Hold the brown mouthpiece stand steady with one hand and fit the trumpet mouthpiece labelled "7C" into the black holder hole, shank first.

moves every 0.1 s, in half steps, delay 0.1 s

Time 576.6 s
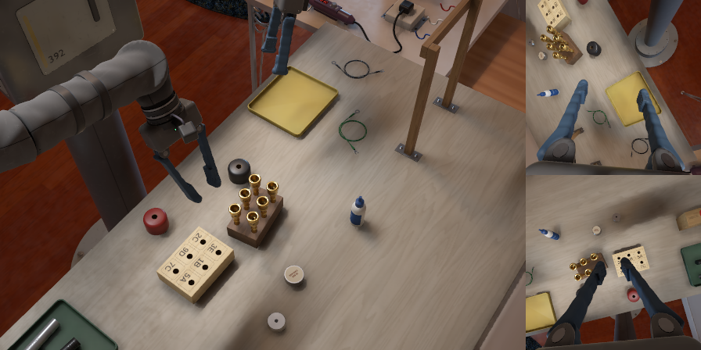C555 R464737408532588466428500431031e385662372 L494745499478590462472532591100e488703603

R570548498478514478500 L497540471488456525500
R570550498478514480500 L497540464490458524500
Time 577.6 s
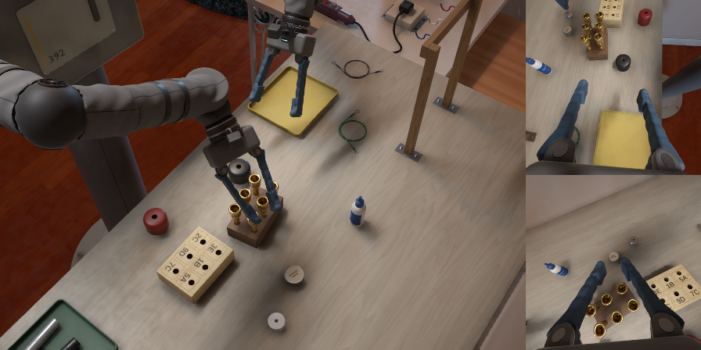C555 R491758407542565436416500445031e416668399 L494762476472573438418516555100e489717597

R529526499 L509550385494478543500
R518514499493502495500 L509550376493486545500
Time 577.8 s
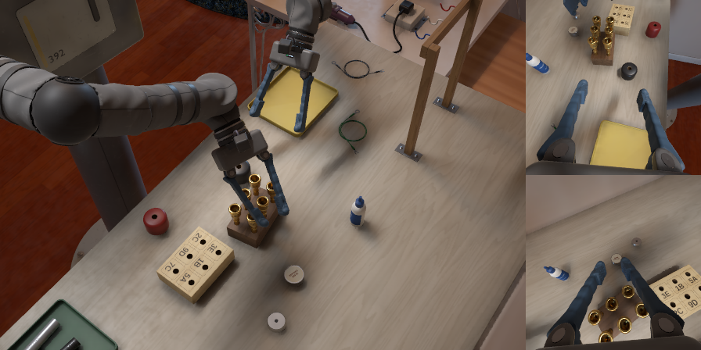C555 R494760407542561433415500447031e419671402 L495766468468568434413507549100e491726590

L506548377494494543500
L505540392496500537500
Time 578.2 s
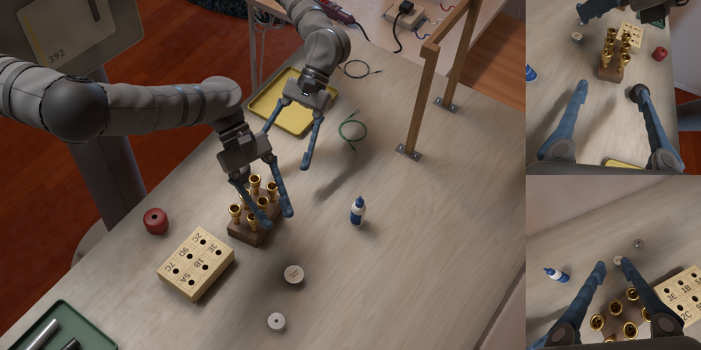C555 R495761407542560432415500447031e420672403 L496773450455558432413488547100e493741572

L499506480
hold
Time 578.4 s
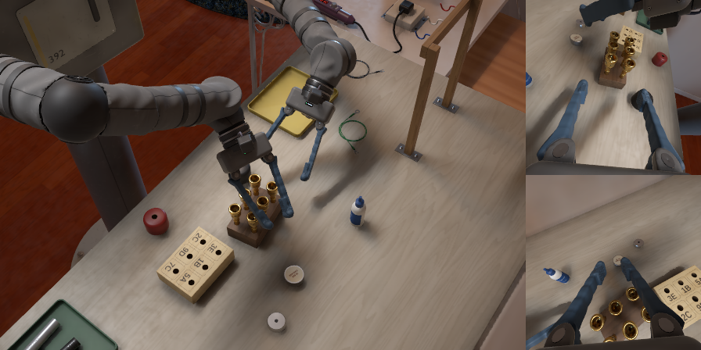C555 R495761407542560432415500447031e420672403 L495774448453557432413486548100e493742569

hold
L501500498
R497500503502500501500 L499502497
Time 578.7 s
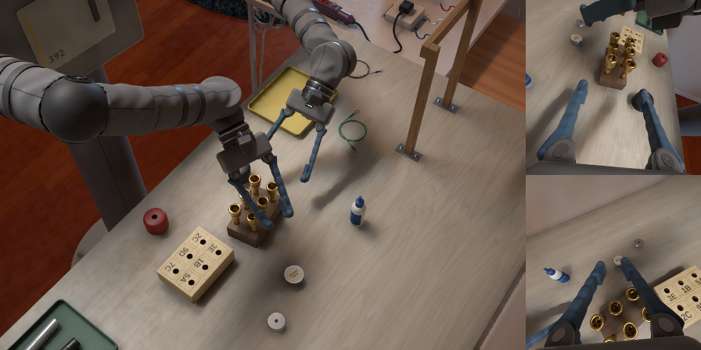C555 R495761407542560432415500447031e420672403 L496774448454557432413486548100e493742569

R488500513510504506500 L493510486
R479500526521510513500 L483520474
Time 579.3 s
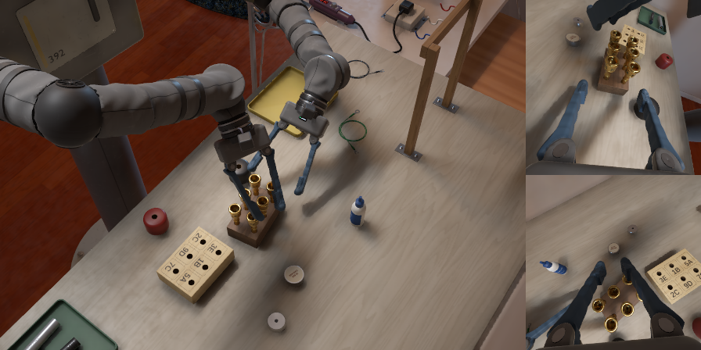C555 R489761413529576442411500455031e418671400 L491780440453557432413486548100e492747563

R460506551540518518500 L474530464
R461508549542518519500 L481522473500500500460e486524475
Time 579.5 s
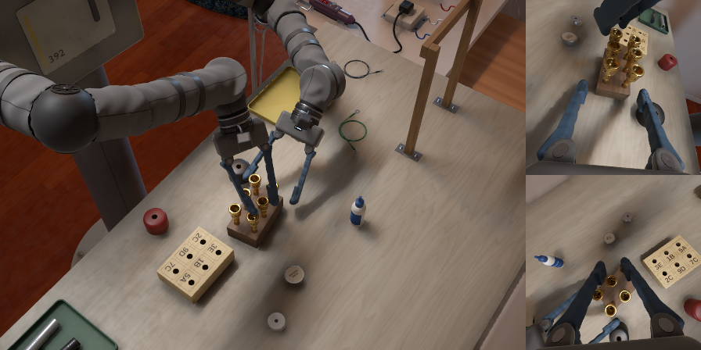C555 R486762417522583449409500459031e417672398 L488783437454557432413486548100e491749560

R461512549541518516500 L488514482498500499460e489516485
R462514547540518514500 L495508491500500500460e492510493
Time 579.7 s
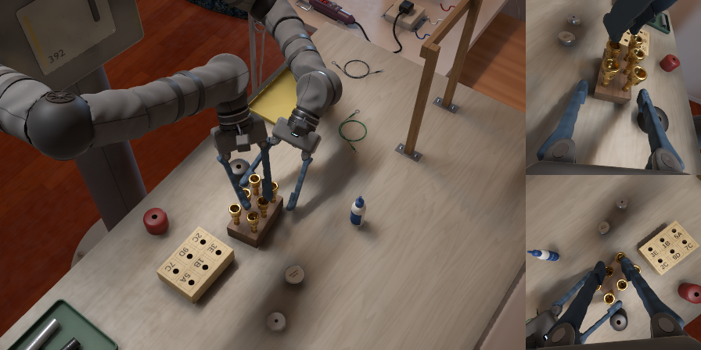C555 R482763421516590458407500464031e415674395 L487784435453557432413486548100e490751558

R466512542536516512500
R473512535530512510500
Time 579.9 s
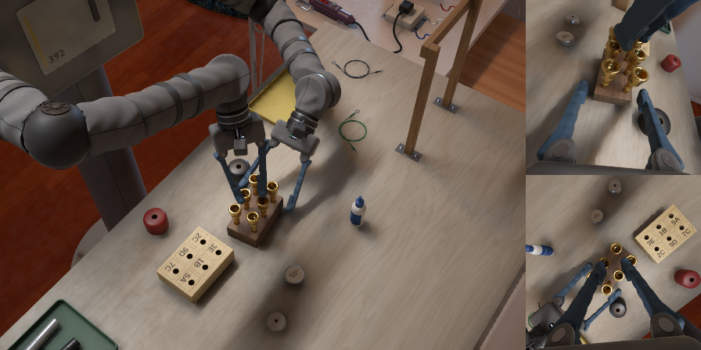C555 R479764425511594467405500469031e414677393 L487785435454557432413486548082e489751558

R483506521 L500500500500500500460
R491504512509504504500 L500500500500500500490
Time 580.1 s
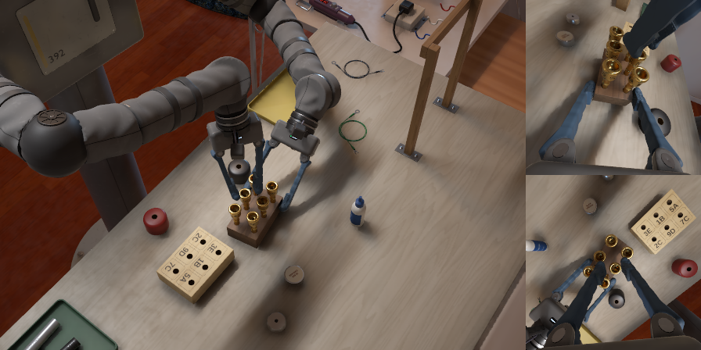C555 R478764427508596474404500471031e413678391 L487785435454557432413486548073e489751558

L500500500500500500490
L500500500500500500490
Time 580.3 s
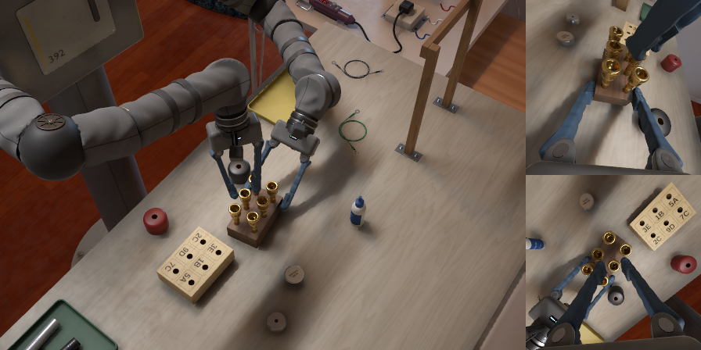C555 R477765428507596475404500472031e412679391 L487784435454557432413486548073e489751558

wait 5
R500508500 L500502500
R500514500e498518495
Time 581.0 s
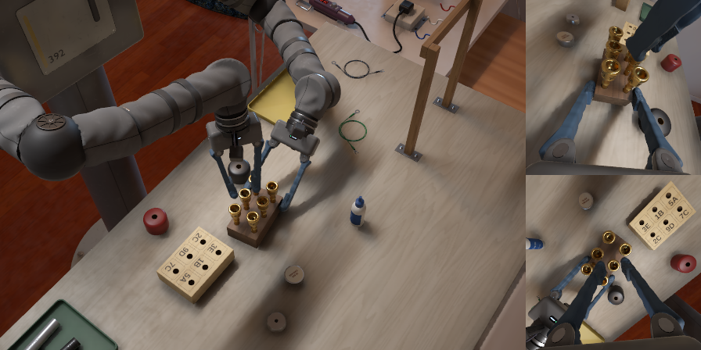C555 R477765428507597475404500472031e412679391 L487784435454557432413487548073e489751558

R500522500e500522496
R500524500 L500504500
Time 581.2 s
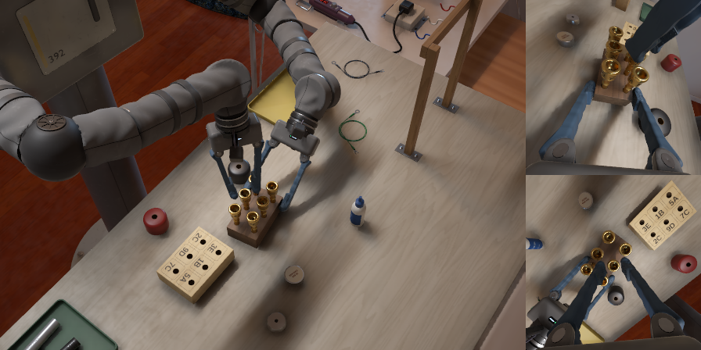C555 R477766428507597475404500472031e412681391 L487784435454557432413487548073e489751558

R501524498
R500524500
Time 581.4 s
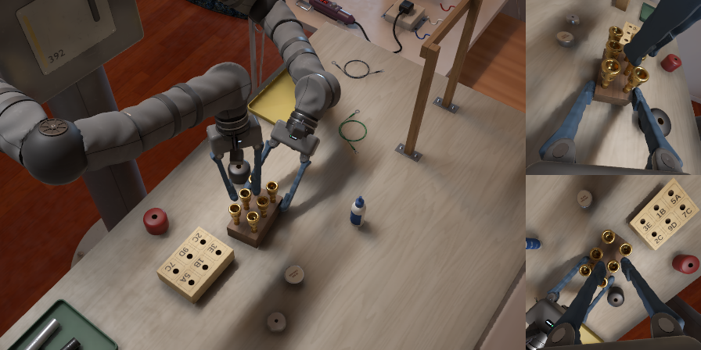C555 R477768428507597475404500472031e413682391 L487784435454557432413487548073e489751558

R500522500
R500518500
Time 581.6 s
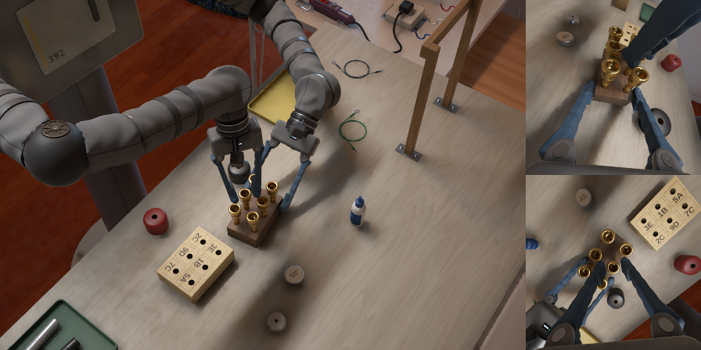C555 R477770428507597475404500472031e413683391 L487784435454557432413487548073e489751558

R500512500
hold
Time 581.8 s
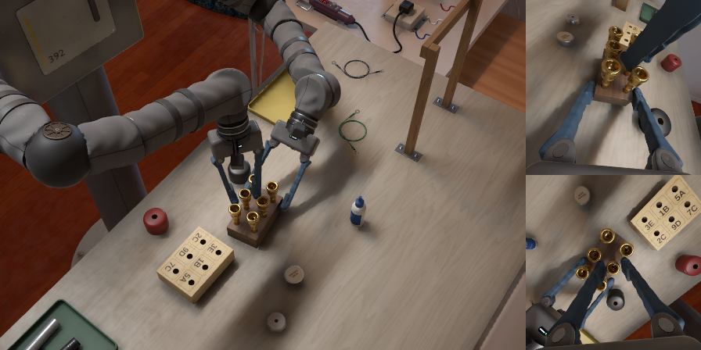C555 R477771428507597475404500472031e413684391 L487784435454557432413487548073e489751558

hold
R500500500502498501469
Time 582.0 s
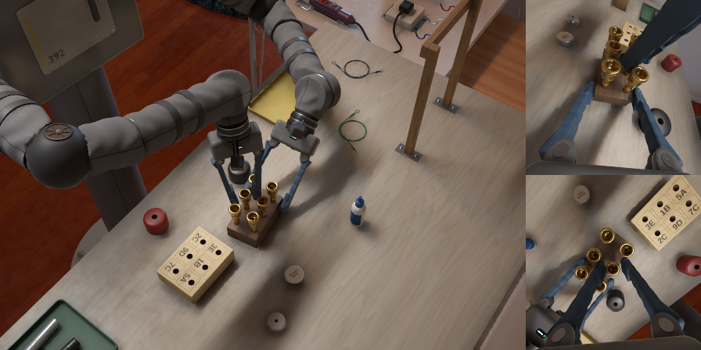C555 R477772428507597475404500472031e413684391 L487784435454557432413487548073e489751558

hold
hold
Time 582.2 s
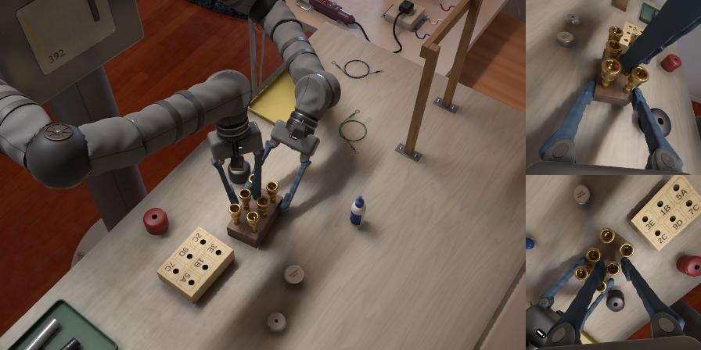C555 R477772428507597475404500472030e413684391 L487784435454557432413487548073e489751558

R500500500500500500500
hold
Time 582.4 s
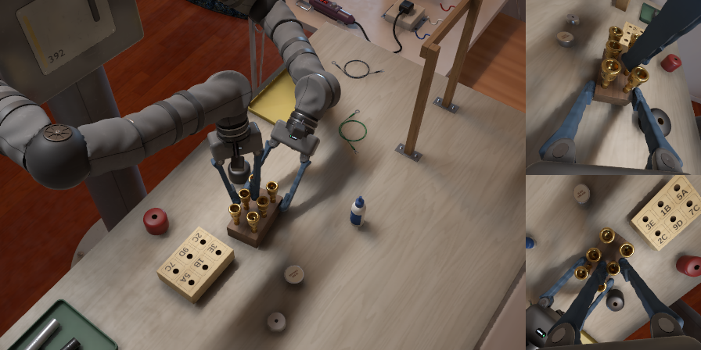C555 R477772428507597476404500471022e413684391 L487784435454557432413487548073e489751558

hold
R501480498
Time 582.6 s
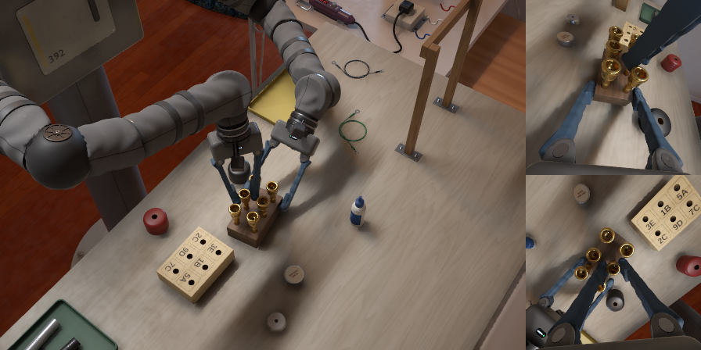C555 R477772428507597476404500471022e413684391 L487784435454557432413487548073e489751558

R501456498
R501422498
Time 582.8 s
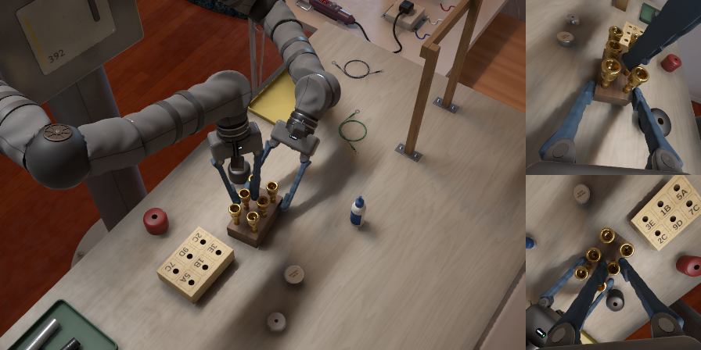C555 R477770428507597475404500471022e412683391 L487784435454557432413487548073e489751558

R500398504
R497382523500496500500
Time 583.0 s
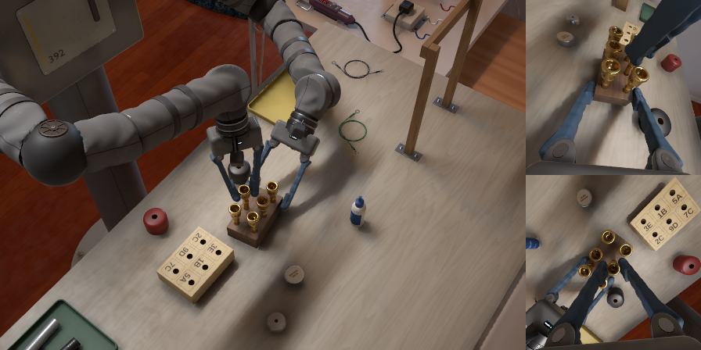C555 R477764428507597475404500471022e412678390 L487784435454557432413487548073e489751558

R491384548500490500500
R486420583500480500500e514452529
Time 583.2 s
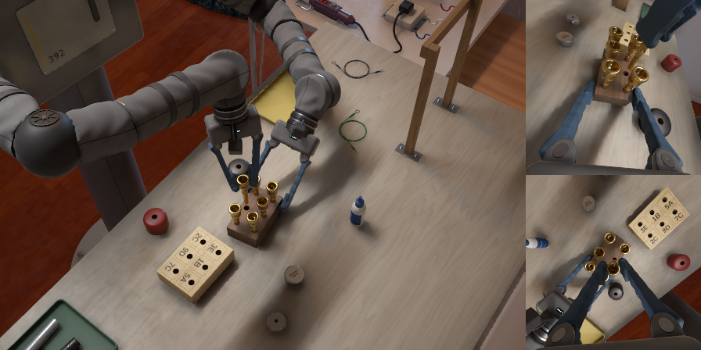C555 R477754429508597476405500470022e411671391 L487784435454557432413487548073e489751558

R481466613499472502500
R478510625501470503500
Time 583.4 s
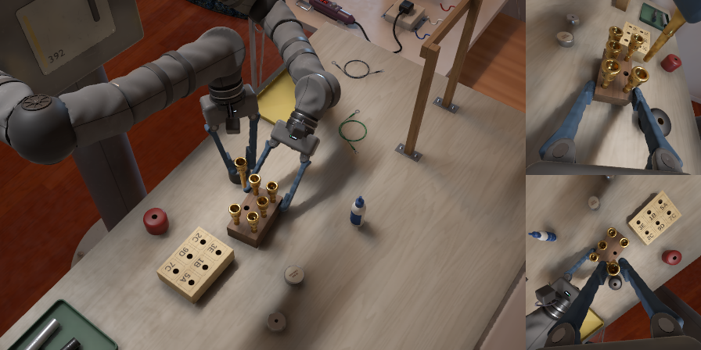C555 R476748436510597476406501465022e413668394 L487784435454557432413487548073e489751558

R480538619501472503500
R484554588502478501500
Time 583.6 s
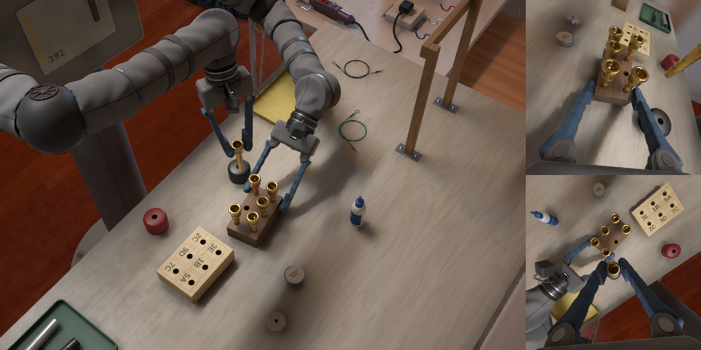C555 R475748444510597476409500459022e415668397 L487784435454557432413487548073e489751558

R491558555
R494544526
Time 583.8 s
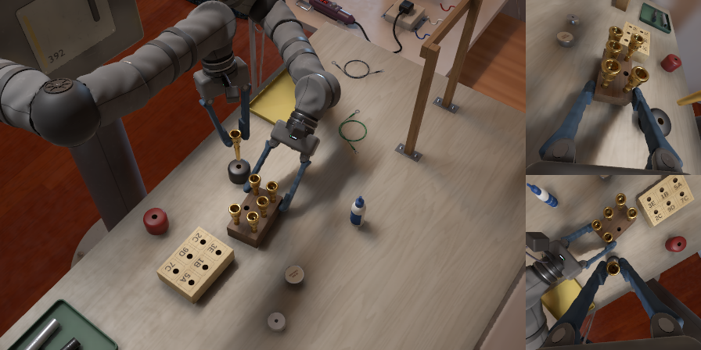C555 R473752453511597477412499453022e419671401 L487784435454557432413487548073e489751558

R498524510
hold
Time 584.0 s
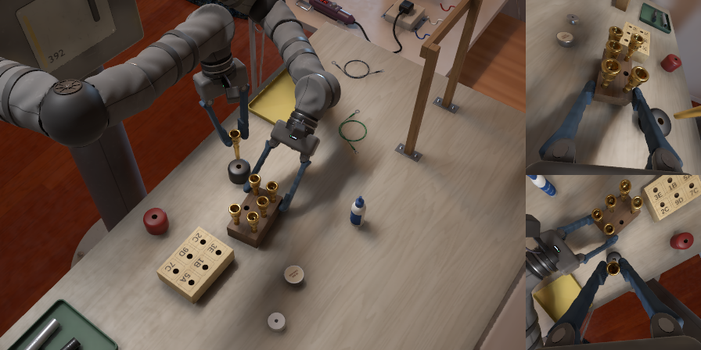C555 R473757456512597478413500450022e420674402 L487784435454557432413487548073e489751558

hold
hold
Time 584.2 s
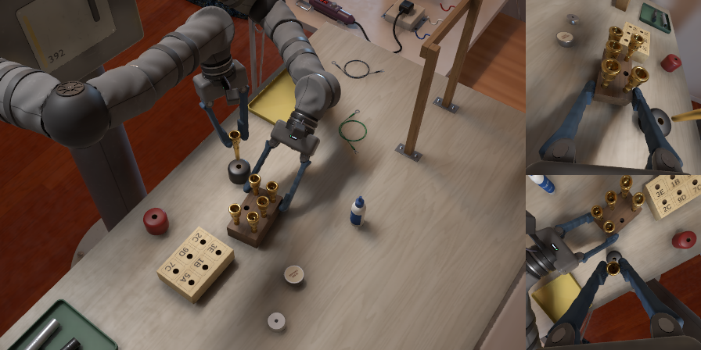C555 R472758456512597478413500450022e420674402 L487784435454557432413487548073e489751558

R500516500
R500532500
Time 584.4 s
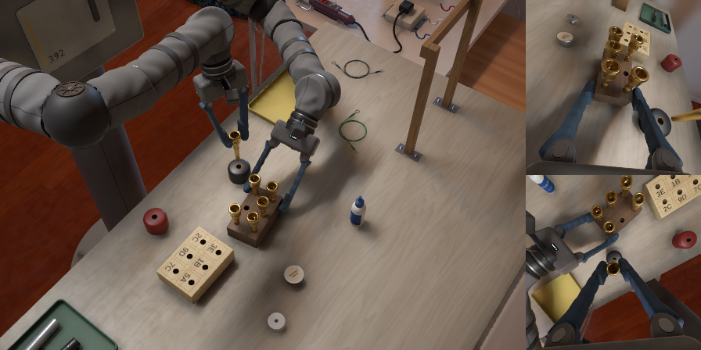C555 R472758456512597478413500450022e420674402 L487784435454557432413487548073e489751558

R500536500
R501528498
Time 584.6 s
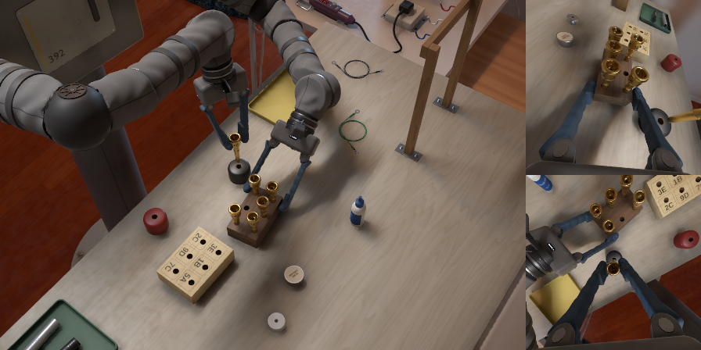C555 R472761456512597478413500450022e421676402 L487784435454557432413487548073e489751558

R500520500
R500516500
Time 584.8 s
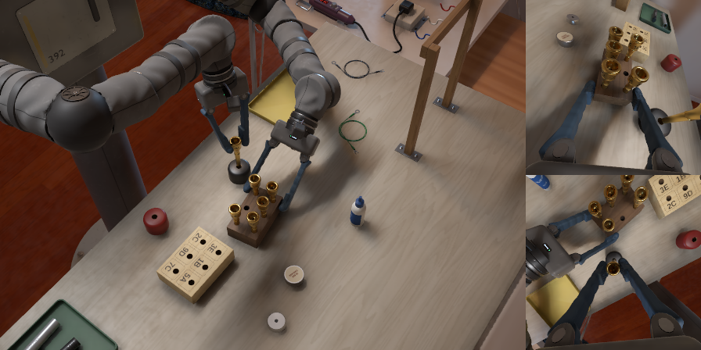C555 R472763456512597478413500450022e421677402 L487784435454557432413487548073e489751558

R500516500
R500516500e501518498
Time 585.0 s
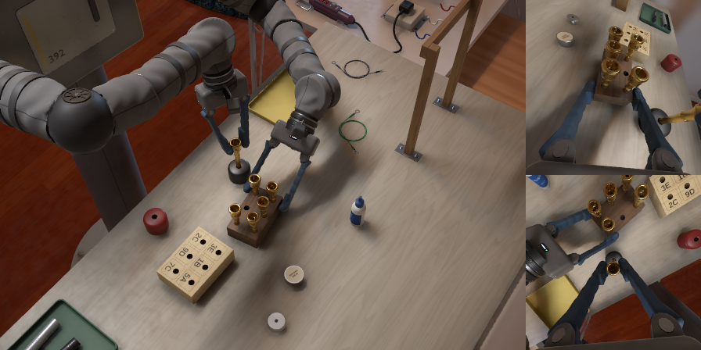C555 R472764456512597478413500450022e421678403 L487784435454557432413487548073e489751558

hold
hold
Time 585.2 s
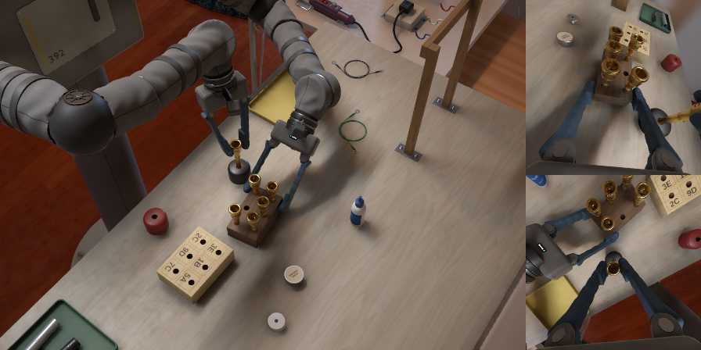C555 R472766456512597478413500450022e421680402 L487784435454557432413487548073e489751558

hold
hold
